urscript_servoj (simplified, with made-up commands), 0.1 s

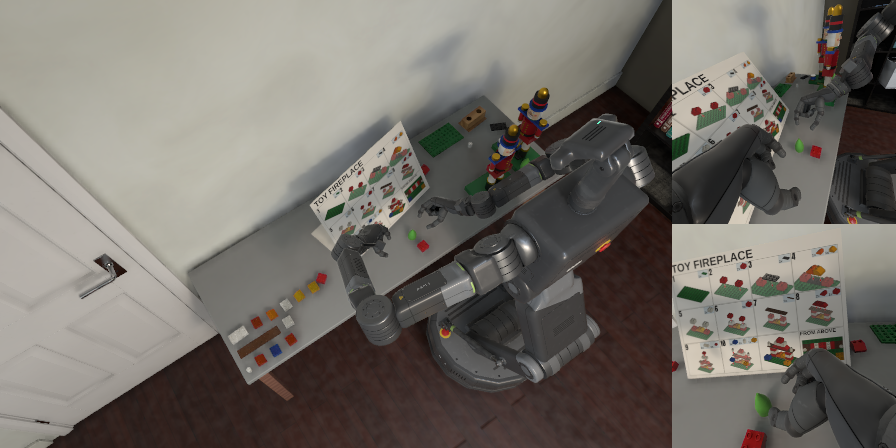R joints 39 17 -93 96 -14 -47 130, 359 136 79, 4 71 -71, 100 -5 0, 23, tips 15 20 124, 15 73 125, 6 43 74, -10 40 66, -21 39 60. L joints 44 83 -73 99 133 -50 -48, 319 334 183, -34 -34 -88, -71 70 0, 31, tips 15 -15 125, 15 -78 126, 6 -44 74, -10 -40 66, -21 -40 59. Torso joints 385. Base. Camera -224 739 1684, 42 -18 -89, -54 -83 -8
right: servoj([0.6817, 0.3006, -1.6265, 1.6753, -0.2448, -0.8251, 2.2706])
right: rq_move(193)
right: set_thumb([0.015, 0.020, 0.124])
right: set_index([0.015, 0.073, 0.125])
right: set_middle([0.006, 0.043, 0.074])
right: set_ring([-0.010, 0.040, 0.066])
right: set_little([-0.021, 0.039, 0.060])
left: servoj([0.7735, 1.4411, -1.2657, 1.7261, 2.3131, -0.8772, -0.8338])
left: rq_move(174)
left: set_thumb([0.015, -0.015, 0.125])
left: set_index([0.015, -0.078, 0.126])
left: set_middle([0.006, -0.044, 0.074])
left: set_ring([-0.010, -0.040, 0.066])
left: set_little([-0.021, -0.040, 0.059])
set_torso([0.385])
set_base([0.000, 0.000, 0.0000])

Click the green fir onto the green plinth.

right: servoj([0.6597, 0.2525, -1.6229, 1.6024, -0.2698, -0.8025, 2.2801])
right: rq_move(194)
right: set_middle([0.006, 0.044, 0.075])
left: servoj([0.7733, 1.4411, -1.2657, 1.7251, 2.3140, -0.8777, -0.8350])
left: rq_move(175)
left: set_index([0.015, -0.078, 0.125])
set_base([0.000, 0.000, -0.0001])
